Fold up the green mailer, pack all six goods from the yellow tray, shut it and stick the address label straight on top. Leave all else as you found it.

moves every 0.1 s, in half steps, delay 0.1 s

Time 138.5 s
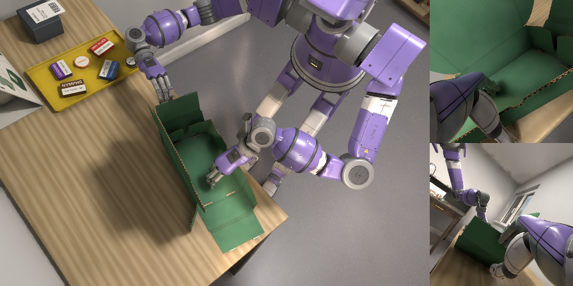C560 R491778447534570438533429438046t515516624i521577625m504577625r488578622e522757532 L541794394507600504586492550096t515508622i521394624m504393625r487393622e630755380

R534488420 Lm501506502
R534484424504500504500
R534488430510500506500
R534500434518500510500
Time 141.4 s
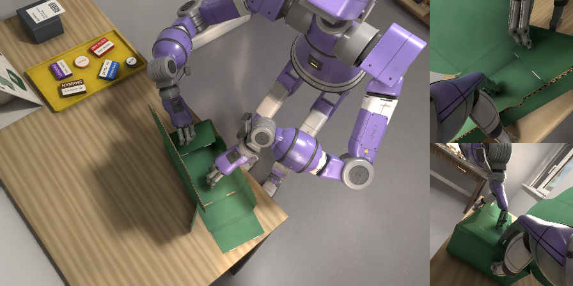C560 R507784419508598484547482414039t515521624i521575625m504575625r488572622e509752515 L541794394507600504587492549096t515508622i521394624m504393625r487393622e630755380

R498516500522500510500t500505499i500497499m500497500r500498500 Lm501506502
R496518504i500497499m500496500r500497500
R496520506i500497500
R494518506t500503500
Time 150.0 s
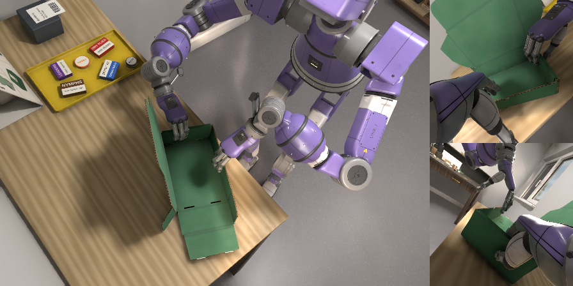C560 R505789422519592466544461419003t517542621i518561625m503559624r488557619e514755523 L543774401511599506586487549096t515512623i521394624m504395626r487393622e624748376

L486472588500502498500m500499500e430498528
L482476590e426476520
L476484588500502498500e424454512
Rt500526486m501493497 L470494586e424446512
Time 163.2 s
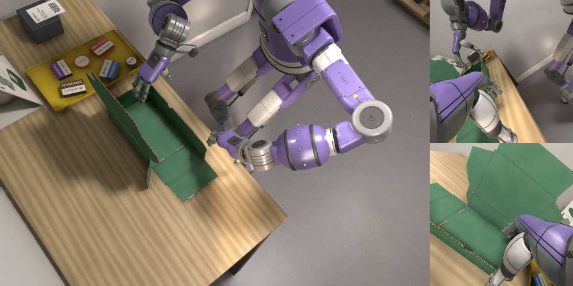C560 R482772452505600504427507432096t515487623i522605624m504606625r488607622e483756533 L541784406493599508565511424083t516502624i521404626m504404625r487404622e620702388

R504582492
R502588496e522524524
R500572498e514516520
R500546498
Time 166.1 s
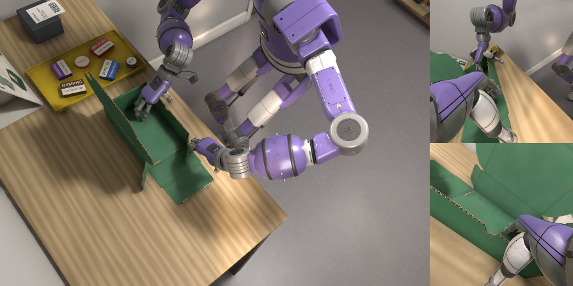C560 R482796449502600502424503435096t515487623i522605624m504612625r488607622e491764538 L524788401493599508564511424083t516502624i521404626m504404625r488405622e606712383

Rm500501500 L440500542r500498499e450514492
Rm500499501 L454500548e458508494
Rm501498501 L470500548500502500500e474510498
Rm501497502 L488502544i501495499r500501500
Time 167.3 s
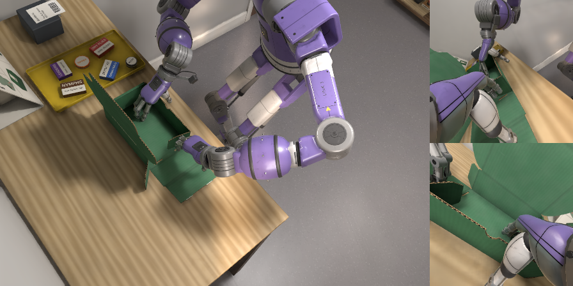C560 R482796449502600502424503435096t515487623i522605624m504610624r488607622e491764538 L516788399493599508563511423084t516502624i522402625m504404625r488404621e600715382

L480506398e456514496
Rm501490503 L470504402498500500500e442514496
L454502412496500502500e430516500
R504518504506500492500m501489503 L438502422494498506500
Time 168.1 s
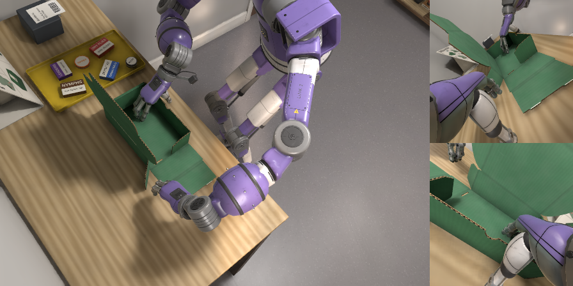C560 R482796449502600501424502435096t515488623i522605624m504609625r488607622e491764538 L498789362487599504563511423083t516502624i521404625m504404625r488404621e570723383

Rm500488502 L420504536492500504500
Rm501487503 L450502550
L500500540e548492484
L540500522500500500500i500500501e564486476
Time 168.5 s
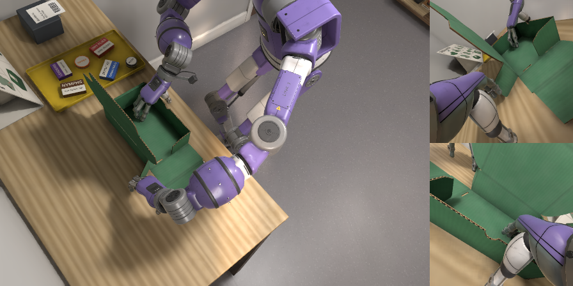C560 R482796449502600501424502435096t515487623i522605624m504608625r488607622e491764538 L482789367483599499562510422083t516502624i521404625m503404625r488404621e560725387

L556502514504500496500
Rm500491502 L556502510508500492500i500499500m502499500
L550500510510502490500m503499500
Rm501493502 L546498518510502490500i500496499
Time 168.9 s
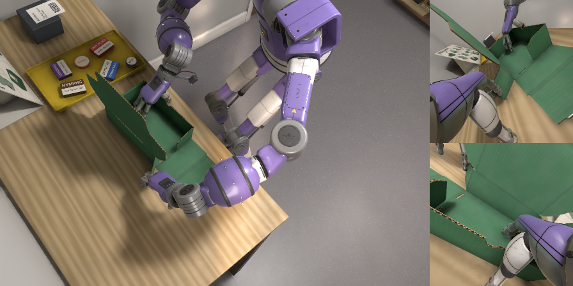C560 R482795449502600501424502435096t515487623i522605624m504603626r488607622e491764538 L493789370485599501564510424081t516502624i521407626m502405625r488404621e573722383

Rm501494502 L544496526508500488500
Rm501495502 L538500538504500494500i500497500m501500500
Rm501496502 L530504556494502506500
L516506570488502516500
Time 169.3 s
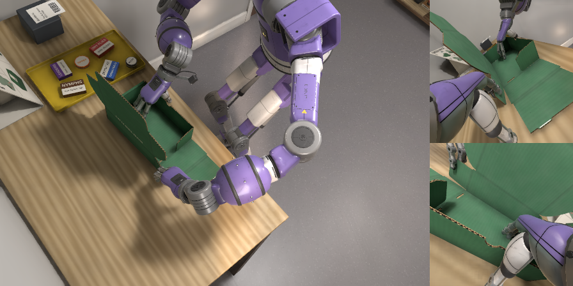C560 R482795449502600501424502435096t515487623i522605624m504603625r488607622e491764538 L502789376492599506564510424083t516502624i521403625m505404625r488404621e581721381

Rm501497502 L500508580484500520500i499500500
Rm501497502 L480510582484500520500m503494499e526490500
Rm502498502 L464512574486504518500i494505500m503490499e500500500
Rm503498502 L456514562488504512500i493511502m505487500e480510500
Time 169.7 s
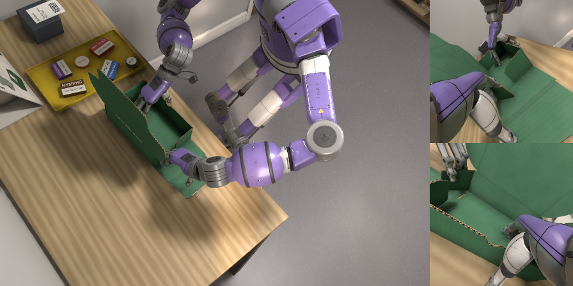C560 R482795449502600502423503436096t515487623i522605624m502604626r488607622e491764538 L503789391478597495564511424082t516502624i527393623m501418626r487404621e594717381

Rm504500502 L456514550492506506500i492517504m506484500e462510498
L458512538494508500500i494522506m506481500r502492499e458510498
Rm505500501 L462512528i494525506m506478499r502489500e458514500
Rm506500501 L468512522i494528506m507475499r502487499
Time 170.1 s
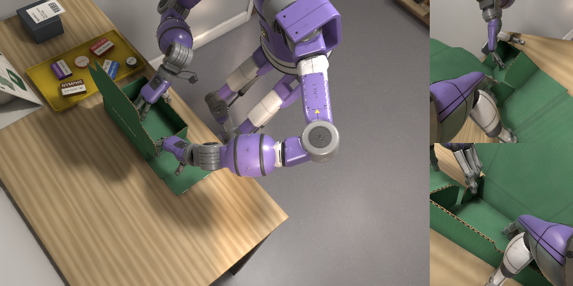C560 R482795449501600502423502436096t515487623i522605624m500604626r487607622e491764538 L495789398469595490564513424082t516502624i524388620m501422625r486415622e590718381

Rt500501500m506500501 L480512516i493530506m507473498r503487499
R506518500m507500501 L506512506496508492500i493532506m508470498r503485498
Rm507499501 L538510490500508488500i494533506m508468497r503484498
Rm507499501 L556508478502510486500i495533505m509466496r502485497
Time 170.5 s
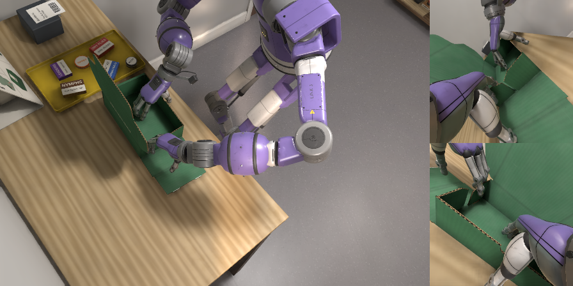C560 R482796449502600502423502436096t515488623i522605624m502606625r488607622e491764538 L492789399470595491564513424081t516502624i522392621m502420626r488409623e588719381

Rm506500501 L552508472502510486500i496534504m510467495r502488496
Rm505503501 L546506466504508486500m511467494r499498499
Rm504505501 L544506462504506488500i496534503m512467492r498504501
Rm503507501 L534506468502506492500i496536503m512468491r498509502
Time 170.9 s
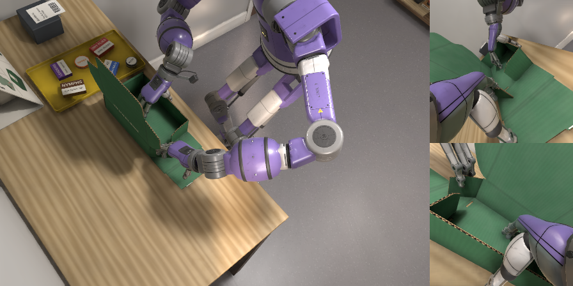C560 R482795449502600502423503436096t515488623i522605624m507601625r488607622e491764538 L503789394477597497564512424084t516502624i521396623m503410627r489394619e594717381

Rm502509501 L518504484i495536502m512471490r499507501
Rm500510501 Lm513475491
Rm499511500 L502502500496506498500i494534501m513478492r500502500
Rm498513500 Lm514479492
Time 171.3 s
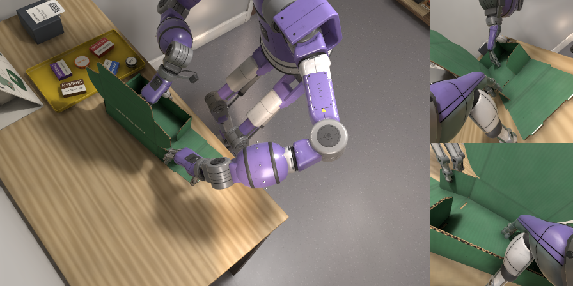C560 R483795449503600501424503435096t514487622i522605624m510600626r488607622e491764538 L507789390481598499564512424087t515502624i523399624m503400625r487403621e596717382

Rt502501500m497514500 Li493534501m514480493
Rt502502500m496515499 Li493534501m514481493
Rt502502500m496516499 Li493534501m514482493
Rt501503501m495516498 Li493535500
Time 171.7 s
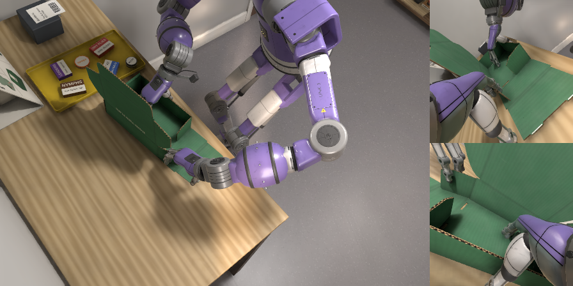C560 R483795449503600501424503435096t515489622i522605624m508602626r488607622e491764538 L507789390482598500564512424087t515502624i523400625m503401625r487403621e596717381

Rt501503501m495514498 Lm514483494
Rm494510498
Rm494505499 Li492534500m515483495
Rm495501500 Li492535500
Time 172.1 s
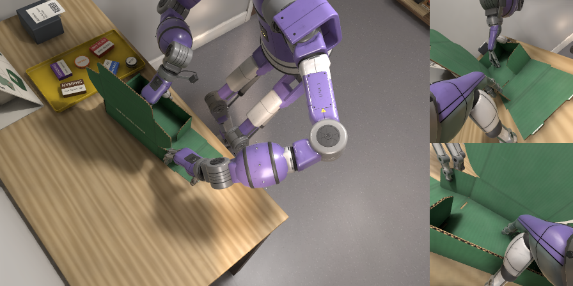C560 R483796449503600502424504435096t515490623i522605624m504616624r488607622e491764538 L507789390481598500564512424086t515502624i523401625m503402625r487403621e596717381

Rm496498501 Lm515484495
Rm497495501
Rm498493501 Lm516484495
Rm498491502 Li492534499m516484496
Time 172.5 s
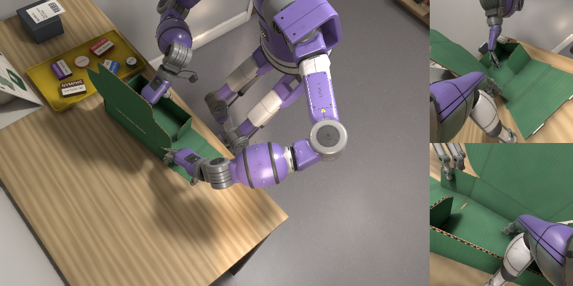C560 R483796449504600502425504434096t515491623i522605624m503616623r488607622e491764538 L507789390481598500564512424085t515502624i523402625m503403625r487403621e596717381

Rm498489502 Lm516485496
Ri499501500m499488503 L502504500i492534499
Rt501501500m499486503 Li492534499
Rm500485503 Lm517486496
Rm500484503
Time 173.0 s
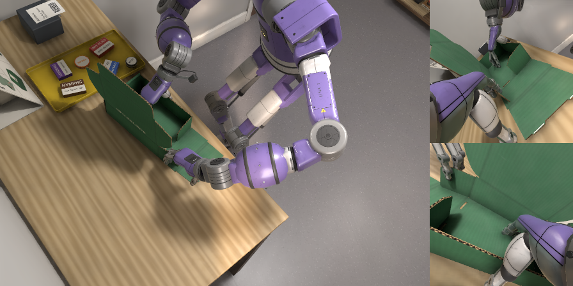C560 R482796449504600502425504435096t516492623i521605625m502613623r488607622e491764538 L507789390481598500564512424084t515502624i522402625m503403625r487403621e596717381

Rm501484503 Li492534498
Rm501485503
Rm501485503 Lm518486495
Rm501485503 Lm518486495
Rt500501500m501485503
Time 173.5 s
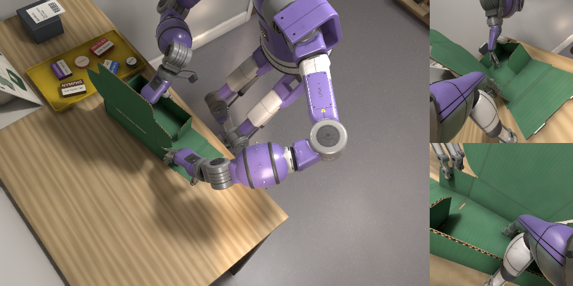C560 R482796449503600502424504435096t516491623i521604625m503609624r488607622e491764538 L507789390481598501564513424083t515502624i522404625m503404626r487403621e596717381

Rm501485503 Lm518486495
hold
Rm502486503 Lm519486495
Rt499500500 Li492532499
Lm519485496
hold
hold
hold
hold
Rm501487502
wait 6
Rm502487501
hold
hold
Rm501489502
Rm501490502
hold
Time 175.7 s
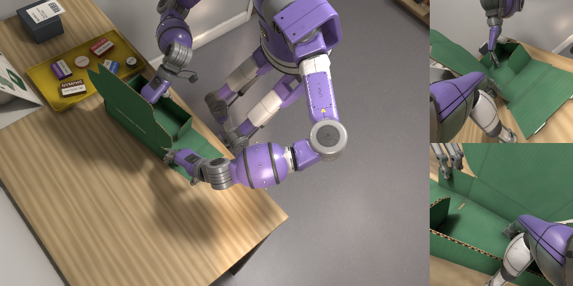C560 R482795449503600501424503435096t515491623i521604625m504604625r488607622e491764538 L507789390481598501564513424083t515502624i521404625m503404626r487403621e596717382

Rm500491502
hold
Rm500492502
hold
Rm500493502
hold
Rm500494502
hold
Rt501501501
Rm501495503
Lm519486495
Rt501503501m501496503
Rm500497502
hold
Rm500498501
hold
Rm500499500
hold
Rm500500501
Rt501501500m500500501
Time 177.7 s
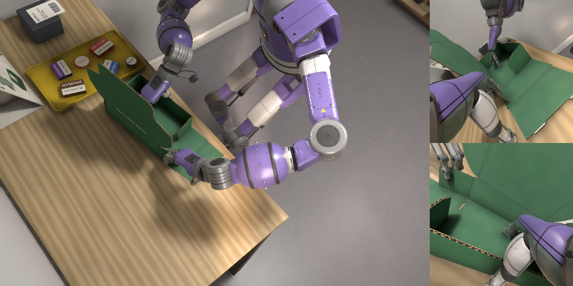C560 R482795449503600501424503435096t515491623i521604625m504605625r488607622e491764538 L507789390481598501564513424083t515502624i521404625m503405625r487403621e596717381

hold
Rt501501500m500500501
Rm500501501 L502504498
L502504492i492533498
L508506488
Rm499502501 L516506486
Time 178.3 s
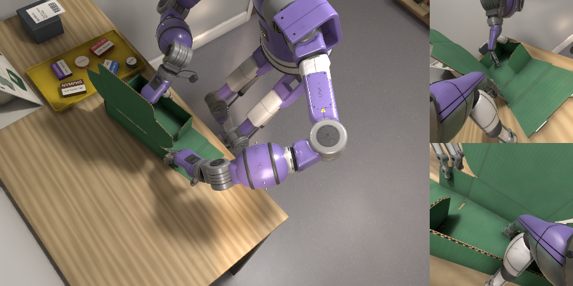C560 R482795449503600502424503435096t516492623i521604625m505605625r488607622e491764538 L507789389481598501564513424083t515502624i520404625m503404625r487403621e596717382

L522504482m519486496
L524504480
L524504478m519489496
L524502478i493527498m519492496
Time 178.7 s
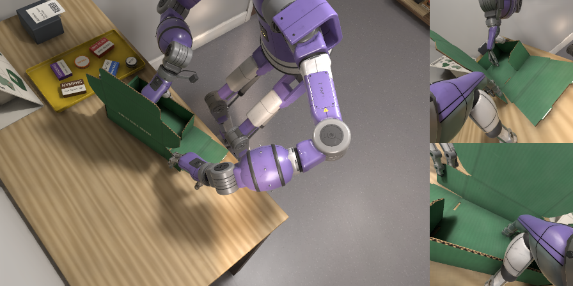C560 R483795449503600501425503434096t515491623i521604625m507608625r488607622e491764538 L511789386482598500564512424082t515502624i519412626m503398625r487403621e598716382

Rm496498502 L524500478m519496497
Rm495497502 L522498480i498494501m507505500
Rm495496502 L516500482i502481502m489509503
Rm494495502 Li503478502m486510503
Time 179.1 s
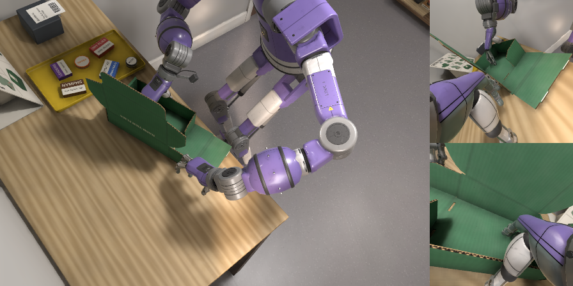C560 R483795449503600501425503434096t515491623i521604625m507610625r488607622e491764538 L517789382481598499563511423074t516502624i515431625m520394622r487404621e601715382

Rm494494502 Li504480500m488509502
Li505486499m494505501
Rm494493501 Lm496503501
Rm495492501
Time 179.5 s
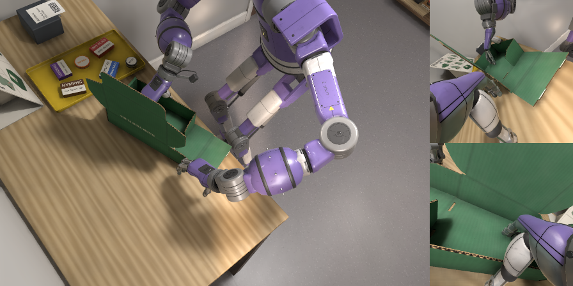C560 R483795449503600501425503434096t515491623i521604625m505610625r488607622e491764538 L517789381481598498562511422082t516502624i520407626m505403625r487404621e602714382

Li501498500
Rm496491502
hold
Rt502501500m497491502
Rm498490502
Rt502500500
Rm499490503
hold
Rm500490503
hold
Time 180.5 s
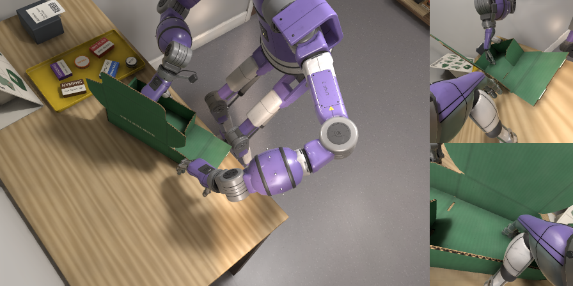C560 R482795449503600501425503434096t516491622i521604625m502607625r488607622e491764538 L517789381481598498562511422083t516502624i521404625m504404625r487404621e602714382

Rt500501500m500490502
hold
Rm500489502
hold
Rm501489502
hold
hold
hold
Rm500488502
Rt499500500
hold
Rm501488502
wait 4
Rm501487502
hold
hold
hold
Rt501500500
hold
hold
hold
Rm500486502 L498500500504488496500t499503500i500498500m500497500r500497500
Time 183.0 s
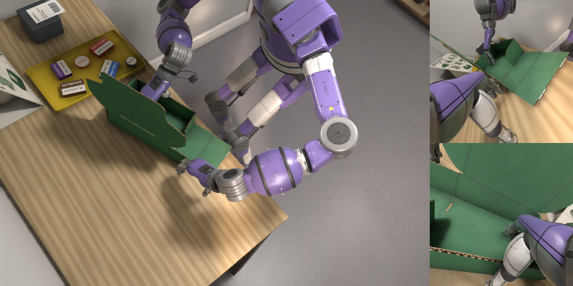C560 R482795449503600502424503435096t516492622i521604625m504607625r488607622e491764538 L517789381481598498562511422083t516502624i521404625m504404625r487404621e602714382

L498500502508478492500t499506500i500495500m500494500r500495500
L498500504510474490500
L498500504510474490500
L498500502510474492500
